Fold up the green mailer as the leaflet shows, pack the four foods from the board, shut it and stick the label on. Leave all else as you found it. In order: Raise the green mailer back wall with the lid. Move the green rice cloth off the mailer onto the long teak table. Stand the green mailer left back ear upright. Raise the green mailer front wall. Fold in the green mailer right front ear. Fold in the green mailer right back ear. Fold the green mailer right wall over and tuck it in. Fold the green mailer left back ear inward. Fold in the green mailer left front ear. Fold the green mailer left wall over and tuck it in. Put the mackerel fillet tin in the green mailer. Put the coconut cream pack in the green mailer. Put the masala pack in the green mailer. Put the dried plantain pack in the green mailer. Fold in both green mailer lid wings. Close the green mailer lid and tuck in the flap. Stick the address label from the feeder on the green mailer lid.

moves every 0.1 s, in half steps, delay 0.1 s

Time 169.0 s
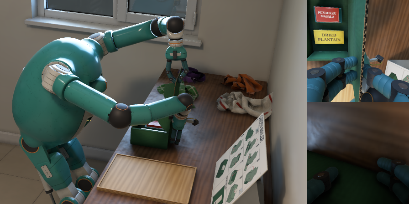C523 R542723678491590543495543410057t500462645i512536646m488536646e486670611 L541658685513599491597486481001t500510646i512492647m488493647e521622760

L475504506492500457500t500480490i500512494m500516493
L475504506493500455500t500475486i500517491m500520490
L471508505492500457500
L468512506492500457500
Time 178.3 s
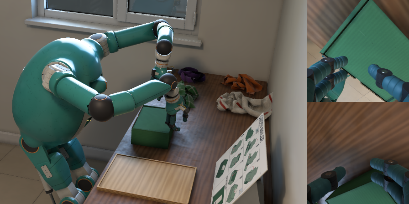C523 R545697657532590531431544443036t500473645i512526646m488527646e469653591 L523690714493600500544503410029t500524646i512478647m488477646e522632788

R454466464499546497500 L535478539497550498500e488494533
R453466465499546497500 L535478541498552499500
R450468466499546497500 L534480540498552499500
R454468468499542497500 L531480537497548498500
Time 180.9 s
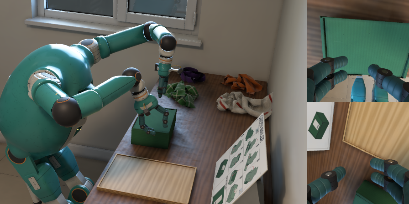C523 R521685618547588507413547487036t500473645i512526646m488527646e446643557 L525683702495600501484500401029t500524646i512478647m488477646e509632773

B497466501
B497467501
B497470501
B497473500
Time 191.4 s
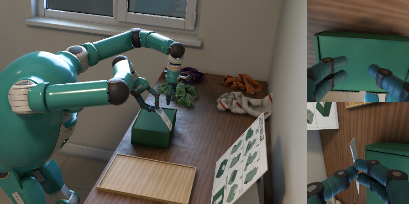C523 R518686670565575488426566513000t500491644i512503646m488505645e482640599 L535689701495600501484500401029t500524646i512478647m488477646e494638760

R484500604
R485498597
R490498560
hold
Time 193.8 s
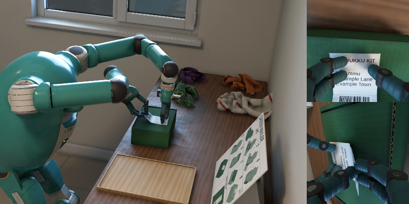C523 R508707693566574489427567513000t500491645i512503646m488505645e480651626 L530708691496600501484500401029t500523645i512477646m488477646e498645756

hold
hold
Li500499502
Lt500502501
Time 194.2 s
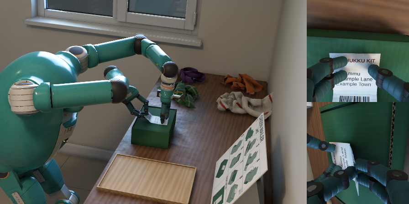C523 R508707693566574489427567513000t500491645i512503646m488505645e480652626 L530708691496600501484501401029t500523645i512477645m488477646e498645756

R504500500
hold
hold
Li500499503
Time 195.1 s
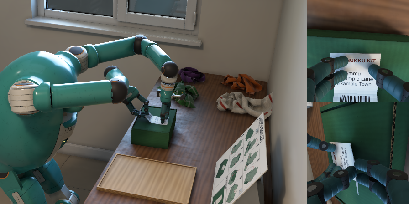C523 R508707693566574489427567513000t500491645i512503646m488505645e480652626 L530708691496600502484501401029t500524646i512478646m488477646e498645756

Rt500497500i500502500m500503500 Li500497502
Rt500496500i500504500m500504500 Li500496502
Rt500493500i500511499m500509500
Rt500496500i500511500m500510501
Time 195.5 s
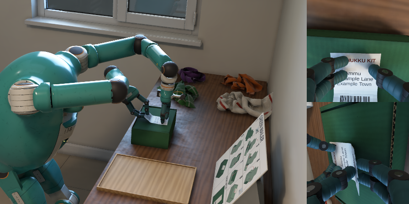C523 R508707693566574489427567513002t500488645i512506647m488507645e480652626 L531708691497600502484501401029t500524646i512478646m488477646e498645756

Rt500497500i500508500m500510501
Rm500508501 Li500496502
Ri500501500m500506501
hold
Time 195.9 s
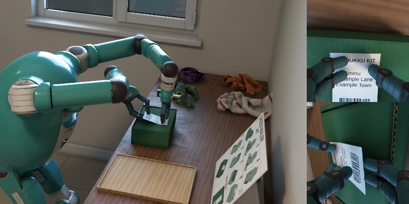C523 R508707693566574489427567513016t500483645i512516646m488517646e480652626 L531708691496600502484501401029t500524646i512478646m488477646e498645756

Li500495502
Ri500499500
Rm500502500 Li500495503
R500500500501500510500m500498500 Lt500503500
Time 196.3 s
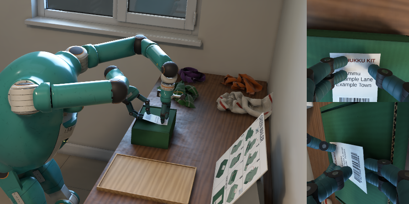C523 R508707694566574489427567512018t500483645i512517646m488519647e480652626 L531708691496600501484501401029t500524646i512478646m488477646e498645756

R494500501503500525500m500496500
R490498501506500535500
R482496503506500535500 Li500494503
R479494496504500527500
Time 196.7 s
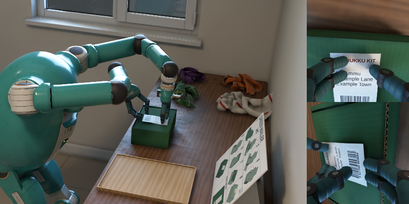C523 R506707694553584491417554514016t500483645i512516646m488517647e480652624 L531708691497600502484501401031t500525645i512478646m488477646e498645756

R476490482502500515500
R485488464502500511500 Li500497502
R501488446506500509500 Lt500496499i500502500m500502499
R527490432511498509500 Lt500493498i500505499m500505499
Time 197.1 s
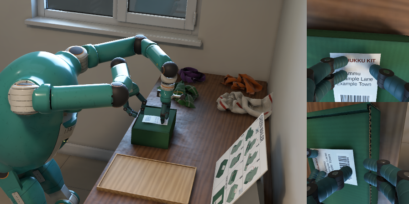C523 R501704690540591494410541515016t500483645i512516646m488516647e482653619 L531708691497600502484501401031t500526645i512478646m488477646e498645756

R550496425516496512500 Lt500491498i500506499m500506499
R556510438514498511500 Lt500492498i500507499m500505499
R547528464507500507500 Li500505500
R532534487 Lt500499500i500502500m500499500
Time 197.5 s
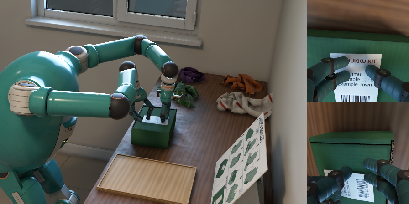C523 R509704676533594504407532517016t500483645i512516646m488516647e483656599 L531709691496600502484501401020t500519643i512480645m488482645e498645756

R513532499 Lt500502501i500500501m500498501
R503522499 Lt500504502i500499502m500497501
Li500498502m500497501
R504512498500500500500i500504502 Lt500505502m500497501
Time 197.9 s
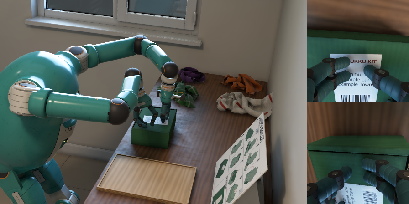C523 R512709674532595505407531518014t500483645i512513645m488515646e483659597 L531709692496600501484501401019t500517643i512481644m488482645e498645756

Li500497502m500497501
Ri500506503 Lt500505502
R506510499m500502501 L498510499
Ri500507504m500503501 L498504499t500505502
Ri500508504 L493502500
Ri500508504 L483504504
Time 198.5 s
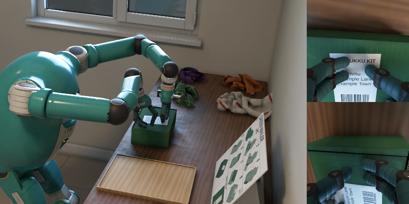C523 R512709674532595505406531517014t500483645i512513645m488515646e483659597 L531708691496600501483501401023t500520645i512480645m488479646e498645756

Ri500509505 L475506506t500502500m500499500
L470506507t500502500
Ri500510505m500502501 L470506507i500498501
Rm500501500 L470506507
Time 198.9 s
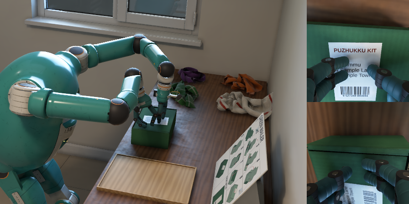C523 R512709674532595505406531517015t500483645i512513646m488516647e483659597 L526708692496600501483501401027t500523645i512479645m488478646e497644758

Ri500511504 L468506506
Rm500499500 L468506506
Ri500512504m500499500 L470506507
L469506508
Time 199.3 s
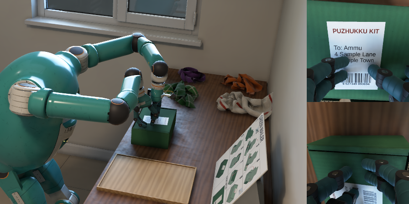C523 R512709674532595505406531517015t500483645i512513646m488517647e483659597 L519709693496600501483501401027t500523645i512479645m488478646e495644761

Ri500513505 L467506507
Ri500513505 L468506506
Ri500514505 L477506507
L488504504
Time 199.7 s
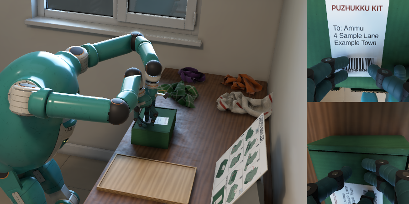C523 R512709674532595505406531517015t500483645i512514646m488516647e483659597 L512709694496600501483500401027t500523645i512479646m488478646e493643764

Ri500515505
hold
Ri500516505
R503502499 L502490504
R503482499 L504466509
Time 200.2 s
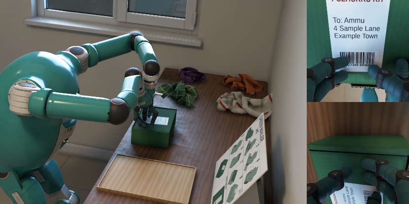C523 R512709674532595505406531517015t500483645i512514646m488516647e483659597 L511709695496600501483501401028t500523645i512479646m488478646e492643765

R500464493i500515504 L513452527m500499500
R498452480i500505500 L521454556t500501500
R498448466i500491497 L529460578
R500448452i500488496 L533462585
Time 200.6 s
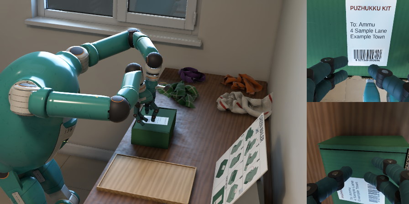C523 R513702672532595505407531517022t500483645i512529651m488516647e483655595 L513700701495600501483500401029t500524645i512478646m488477646e488640769

R501448443i500490497 L535464586
R501448439 L536464585500500500500
R501448439 L534464584
R500448441 L533464585
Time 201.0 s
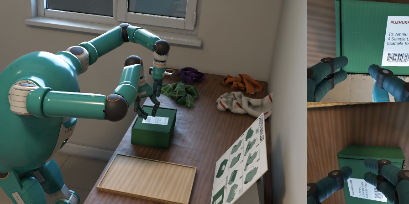C523 R513690660532594505407531517017t500483645i512517647m488516647e481649584 L521692720495600501483500401030t500524645i512478646m488477647e478637778

R500462455 L535462586e471484515
R501484479 L535462586
L526472567
L511490531
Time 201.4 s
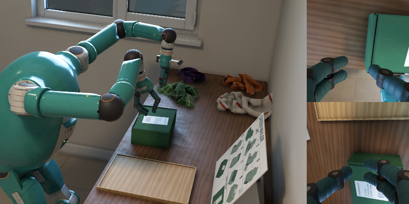C523 R513682650532595505407531517016t500483645i512517647m488516647e479646577 L528683739495600500483499401030t500524645i512478646m488477647e471634782

L503498507
hold
hold
hold
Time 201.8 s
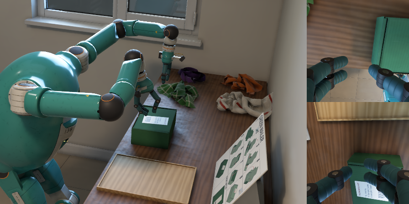C523 R513682650532595505407531518016t500483645i512517647m488516647e479645577 L530681744495600501483500401030t500524645i512478646m488477647e471634782

hold
R497502501
hold
hold
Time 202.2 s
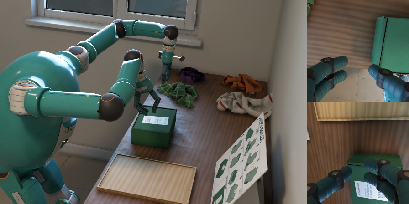C523 R513682651532595505407531518016t500483645i512517647m488516647e479646577 L530681744495600501483500401030t500524645i512478646m488477647e471634782

hold
hold
hold
hold
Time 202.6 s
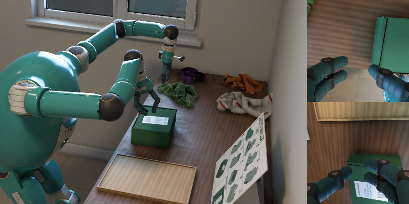C523 R513682651532595505407531518016t500483645i512517647m488516647e479646577 L530681743495600501483500401030t500524645i512478646m488477647e471634782

hold
hold
hold
hold
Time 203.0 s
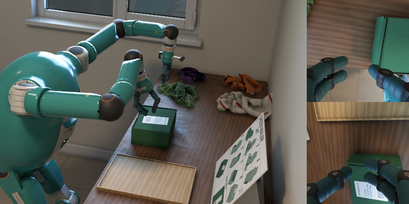C523 R513682651532595505407531518016t500483645i512517647m488516647e479646577 L530681743495600501483500401030t500524645i512478646m488477647e471634782

done
